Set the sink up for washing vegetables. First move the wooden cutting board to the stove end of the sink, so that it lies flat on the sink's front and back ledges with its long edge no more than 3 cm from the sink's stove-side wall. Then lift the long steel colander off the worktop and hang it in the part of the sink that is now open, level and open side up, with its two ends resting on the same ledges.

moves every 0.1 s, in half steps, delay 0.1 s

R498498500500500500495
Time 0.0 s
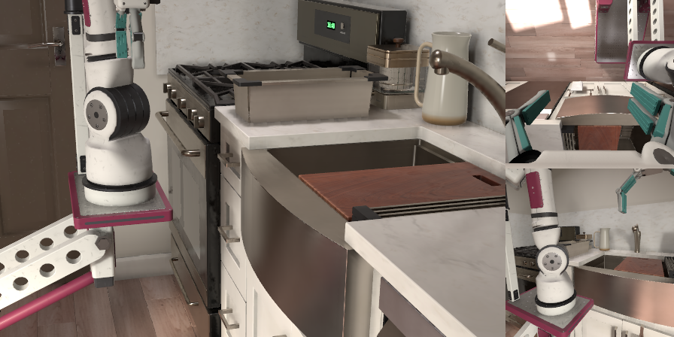C517 R448546557500600500472500596120e414486637

R509502505
R528508516500500500487
R551516527
R568522535500500500491
R581526541
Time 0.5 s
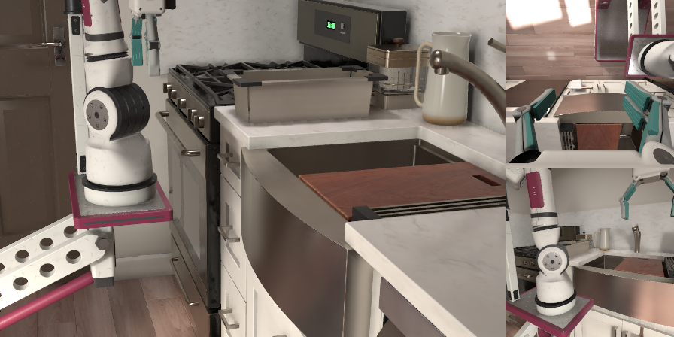C517 R456549561499600500472500596104e414486637

R585528543500500500491
R587530543
R587530545500500500491
R589528546
R589530544500500498491
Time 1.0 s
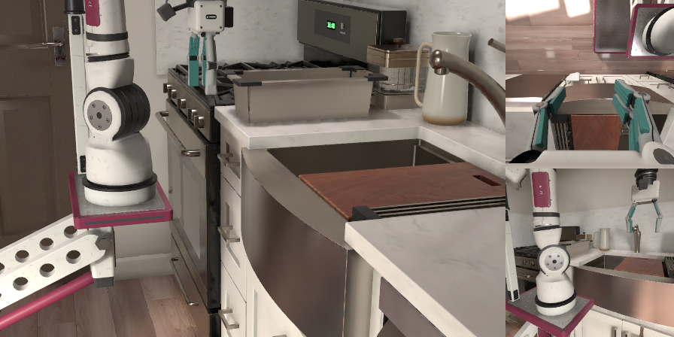C517 R480558573498600500473500596080e419485635

R589530546
R587528545500498500490
R589528546
R589530544500500498491
R589530544500500498500
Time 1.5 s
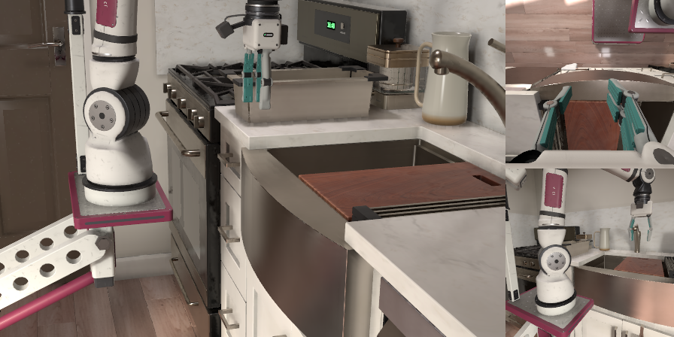C517 R505567585498600499472500596057e431486631

R587528543500500500491
R589528546
R589530546500500498491
R589530546
R589530544500500498491
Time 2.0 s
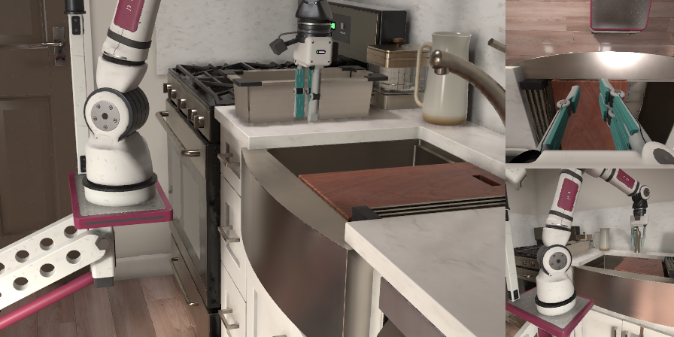C517 R529576597497600499472500596033e450489628

R587528543
R587528543500500500491
R585528543
R589530546500500498494
R587532545
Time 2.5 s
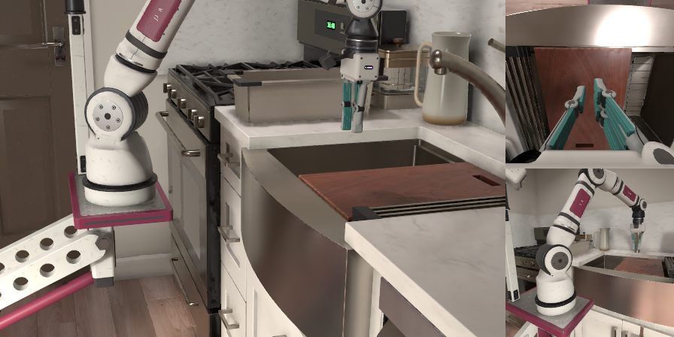C517 R554585610496600499472500596011e471498628

R585536543500500500495
R580544539
R566556533
R547568524
R530576516
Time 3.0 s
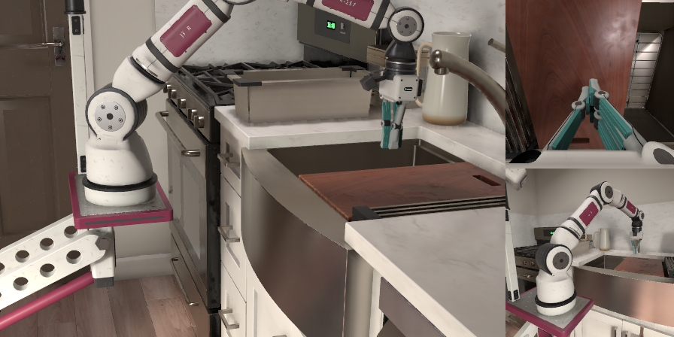C517 R575598620496600499472499596000e492513631

R517570508
R506554503
R500538500
R498526500
R498514500
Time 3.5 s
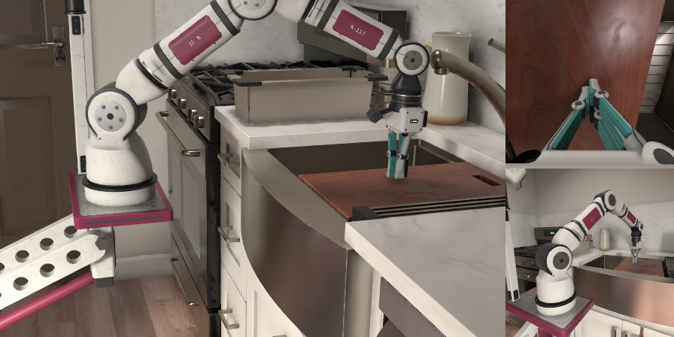C517 R579614622496600499472500596000e499521631

R498502500
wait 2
R498502500
R498508500
R496514501
R494518511
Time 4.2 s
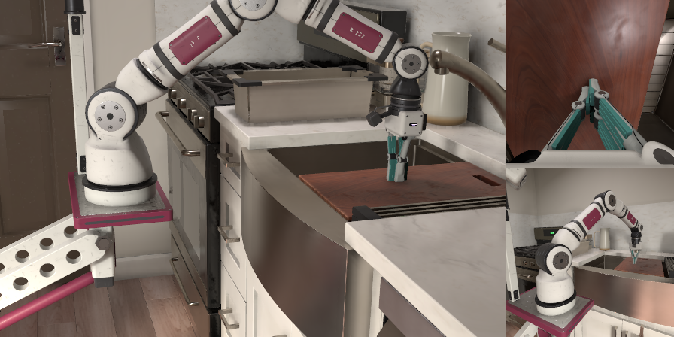C517 R578615622497600500472500596000e499521631

R488520529
R481522554499498504500
R474524577
R468524593
R465526602
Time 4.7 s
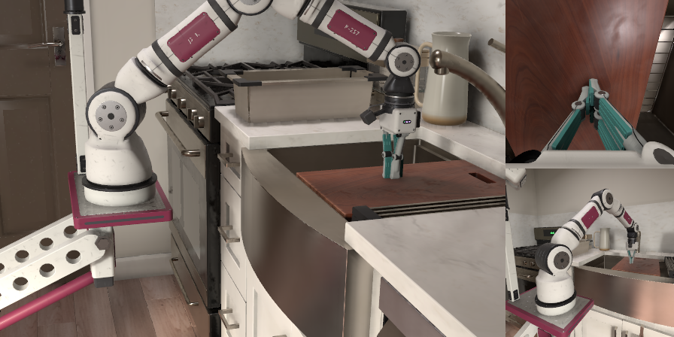C517 R577615630499600498473501596000e497518635

R462526608
R462526608
R462526608
R462526606
R462526604
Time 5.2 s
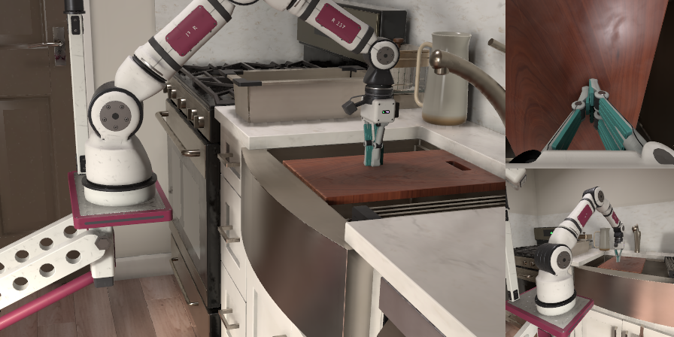C517 R570615654500600498473502596000e492514647

R463526598
R467526582
R473526567
R477526550501498506500
R480526542
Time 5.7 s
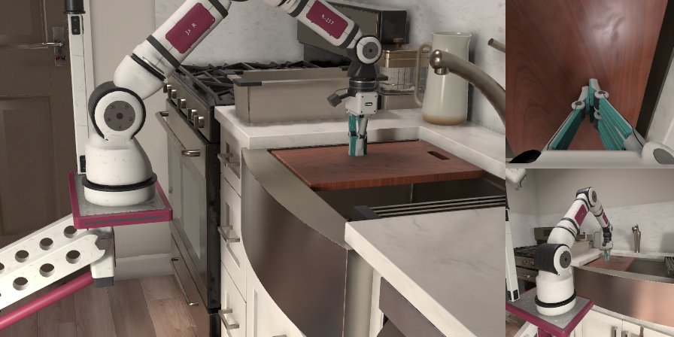C517 R564615675499600498473501596000e489513656

R481526536
R484524532
R485524522
hold
hold
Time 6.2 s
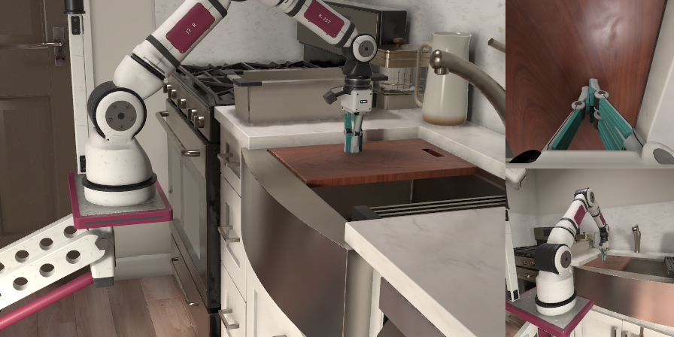C517 R562615680499600498473501596000e488513659

hold
R488502515503496506510
R486476514503496504503
R491434507506498503500
R496400503506500501506
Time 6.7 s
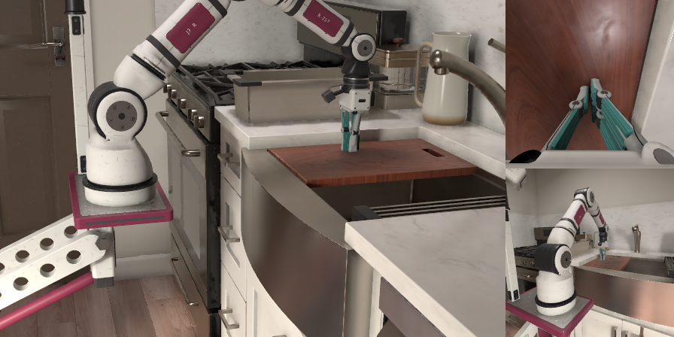C517 R560614683498600500472500596009e487512659

R495386505508500499500
R492388513508500499512
R488386519508500499500
R480392532508500499510
R474402547510502497500
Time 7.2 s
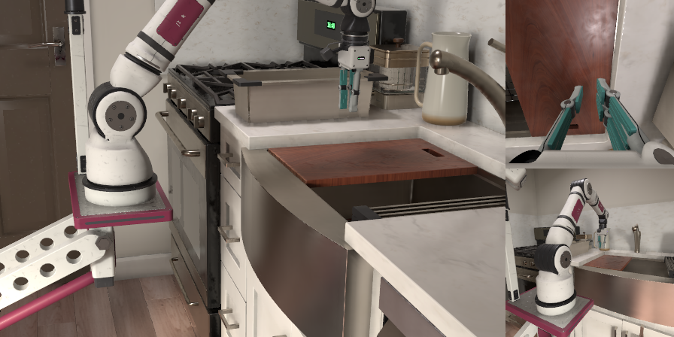C517 R559586686499600507472493596023e479504655

R466414562512502498510
R456438579512500498500
R450462588510500497508
R447484596508500497500
R445494596508500497507
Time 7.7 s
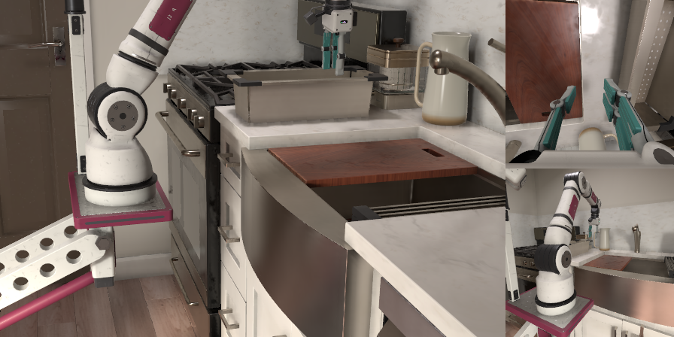C517 R549567704502599516473485595052e469499656

R450504592510500499500
R455510583510500499500
R471520557506500499500
R484524532504500499500
R496518512
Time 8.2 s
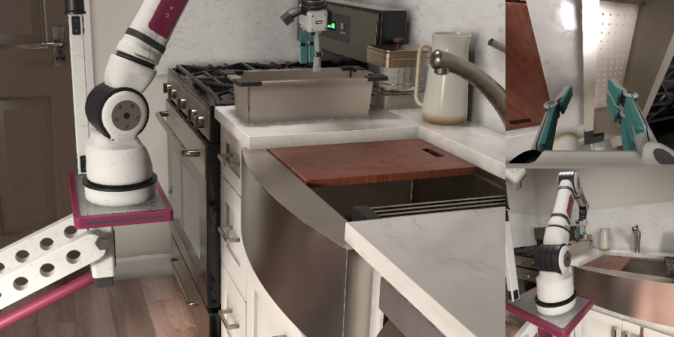C517 R538570727503597523472479594059e465498662

hold
hold
R498496498
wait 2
R499494496
R497494496
hold
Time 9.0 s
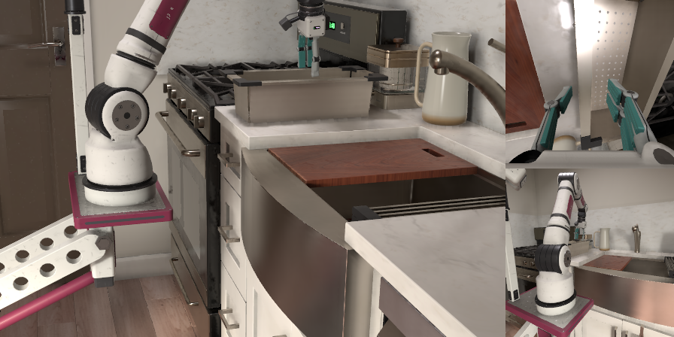C517 R537572729504597524472478593059e465498662

hold
hold
R502518500
R508540503500500500497
R509558507
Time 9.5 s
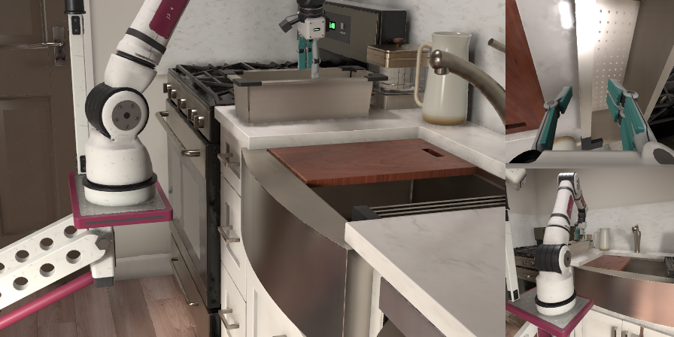C517 R537575729503597524472478593059e465498662

R507560509502502498492
R504562513
R502558514
R500550512
R501534508
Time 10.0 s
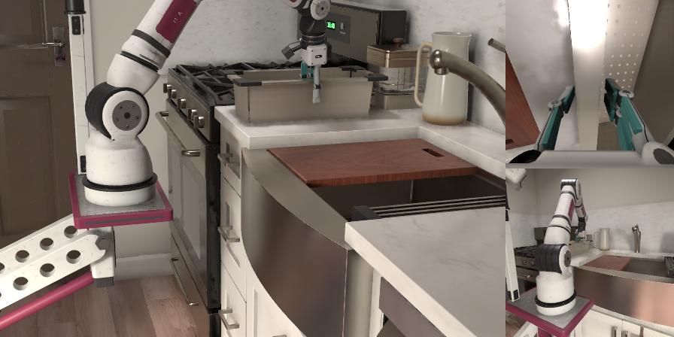C517 R539593732504597525473477594051e471503666

R499518504
R498504500500500500497
hold
R498496498500500500460
R498496500500500500460
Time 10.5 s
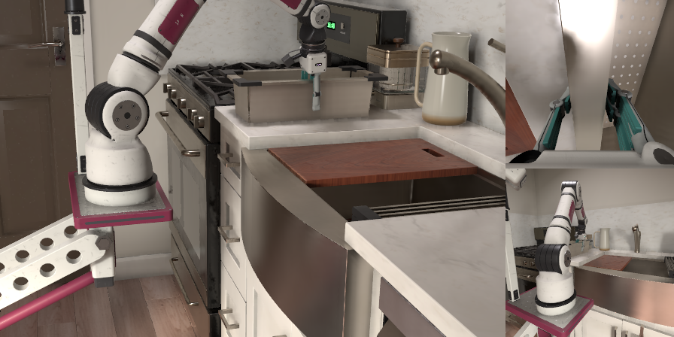C517 R540597733504597525473477594044e473504668

R498496500500500500464
hold
R498492498
R498478498
R498460498
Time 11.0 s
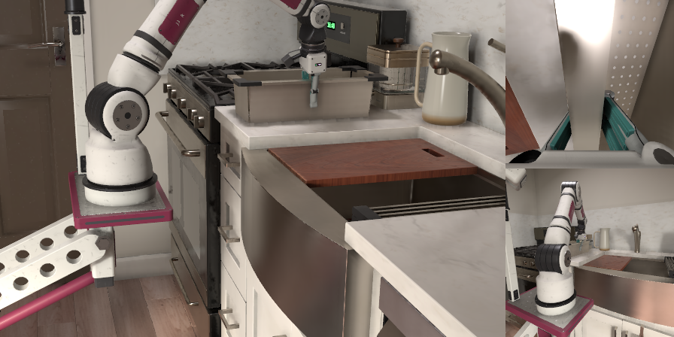C517 R539597733504597523473479594008e473505668

R500446500
R500442500
R498458498
hold
R498492498
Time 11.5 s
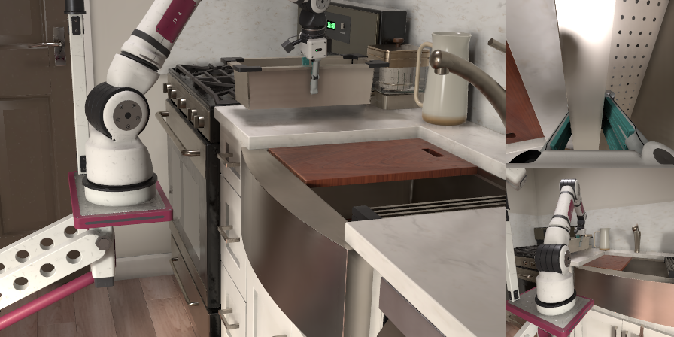C517 R539588733504597522473479594008e470503667

R498492498506500501500
R498490498508500501500
hold
hold
R498490500506500503500
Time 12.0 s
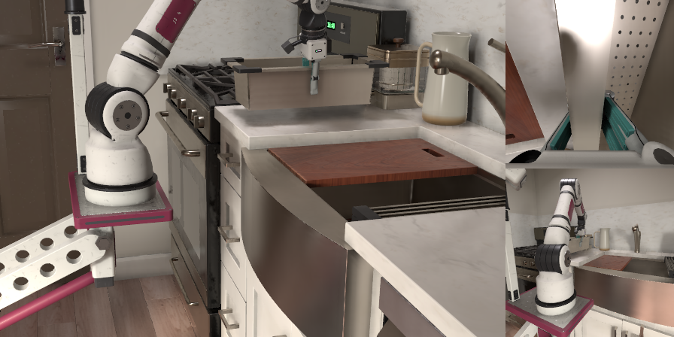C517 R540588733504597524473478594008e470502667

hold
R502490486
R506490467
R512492441
R516492419
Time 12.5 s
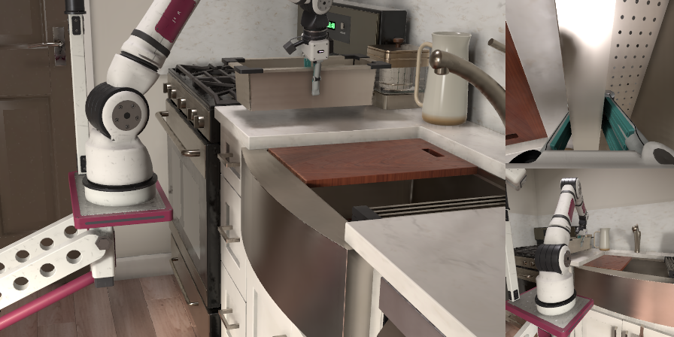C517 R541588728504597524473478594008e470502665

R520494404
R523494396502502500500
R523496396
R524494394
R526494394
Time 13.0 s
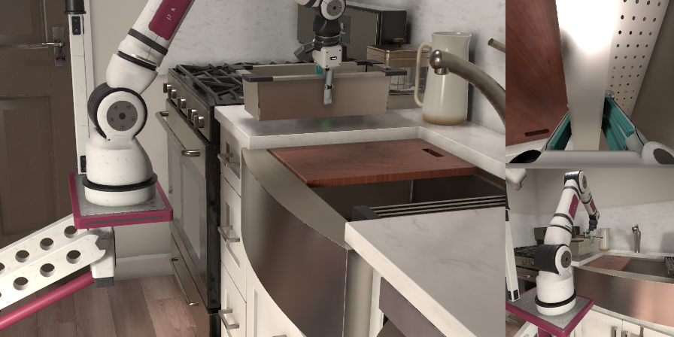C517 R547589702504597524472478594008e469498654

R527496397
R527496397
R527496397
R525496396
R527496397
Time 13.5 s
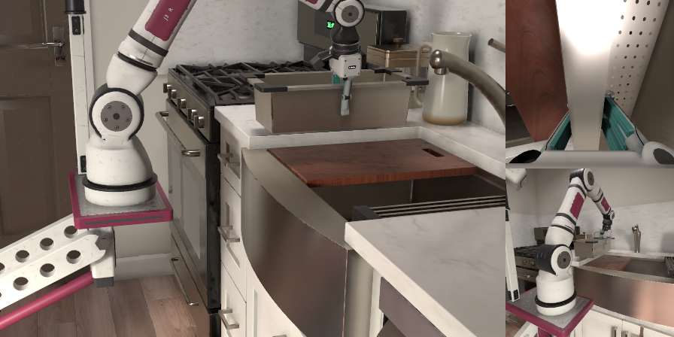C517 R555590674504597524472478594008e472498644

R527496399
R527496399502500502500
R527496399
R527498399504502501500
R529498399
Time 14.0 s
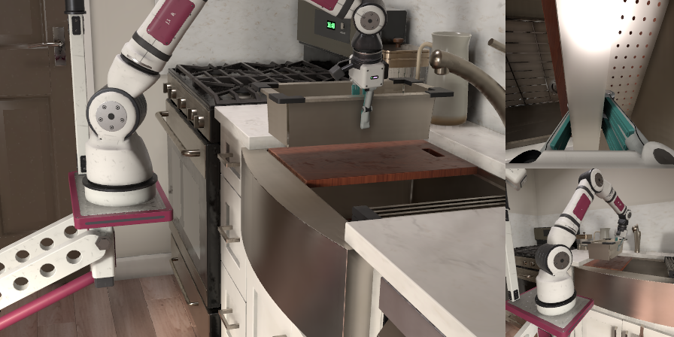C517 R563591646503597523472479594008e478501635

R531500401
R533500401
R535502402
R537502402
R537502402
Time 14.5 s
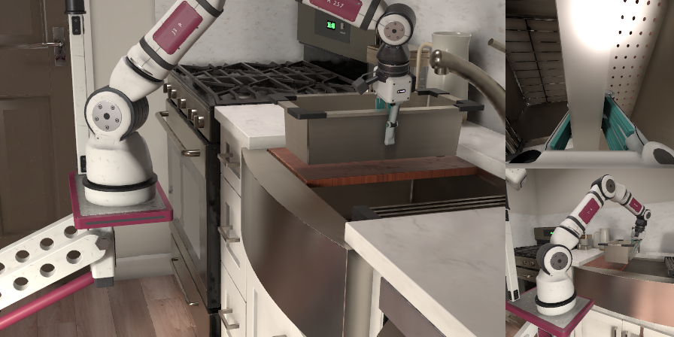C517 R572594619503597524472478594008e487509624

R537502404
R539504404
R541512415
R543522435
R541534461
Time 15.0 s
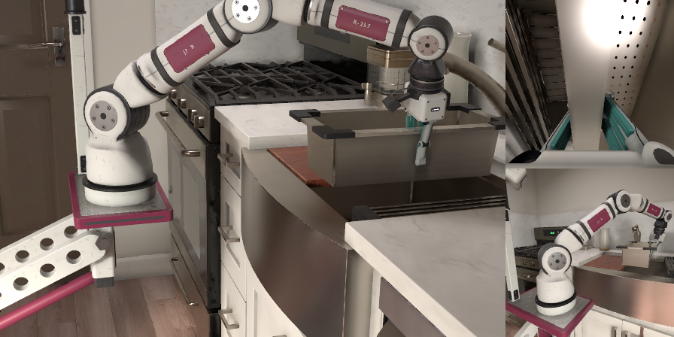C517 R584598594503597524472478594008e499525610

R538548489
R529556506
R517558512
R507552509
R501544506
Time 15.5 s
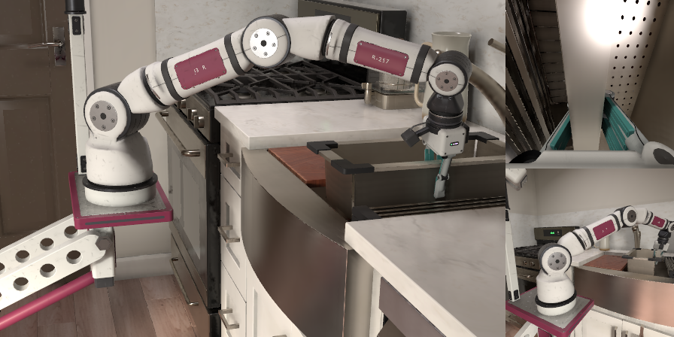C517 R592614591504597523473479594008e508541607

R499526506
R496506503
hold
R496490501
hold
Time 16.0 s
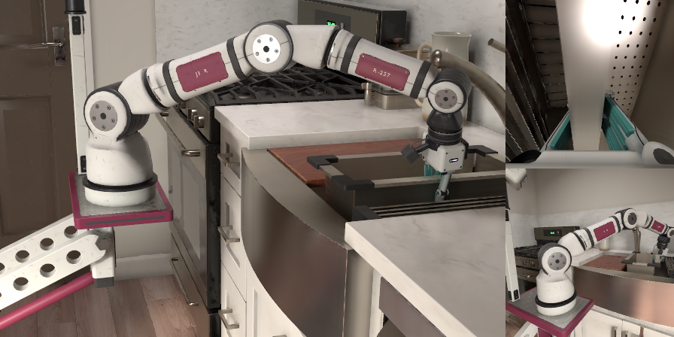C517 R593621592504597523473479594008e509544607

hold
hold
R496488503
R493488505
hold
R496490501
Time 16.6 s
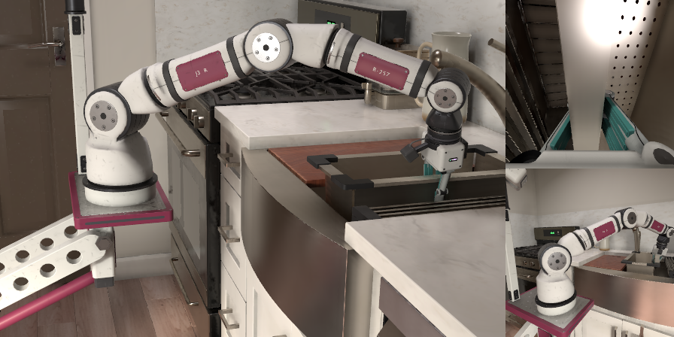C517 R592621592504597523473479594008e509543607

hold
hold
R498502500506498501500
R498516498506496501500
R498530498
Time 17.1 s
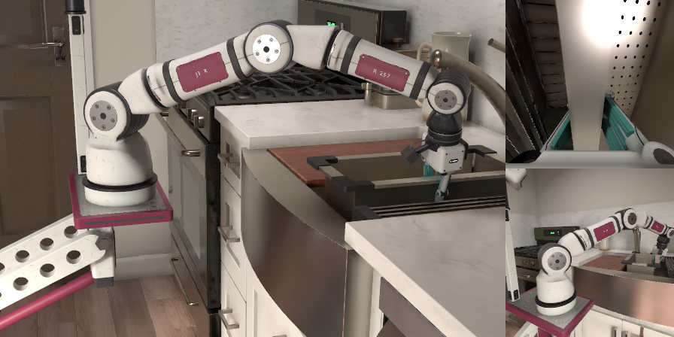C517 R593622592504597524471478593008e509544607

R498530500
R496534499
R496532501
R496524501
R496512501
